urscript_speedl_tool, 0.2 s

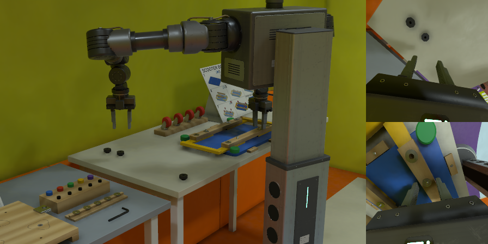R 348 668 2275, 0 100 0, 58 0 -81, 45. L -248 586 1997, 0 100 0, 100 0 -1, 49. Base. Camera 727, 0 28 96, 100 0 0

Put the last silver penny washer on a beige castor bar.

speedl(in_tool([0.052, -0.055, -0.116, -0.01, 0.00, 0.44]), a=5) # right
rq_move(152) # right
speedl(in_tool([0.000, 0.000, 0.000, 0.00, 0.00, 0.00]), a=5) # left
rq_move(140) # left
set_base([0.000, 0.000, 0.00])
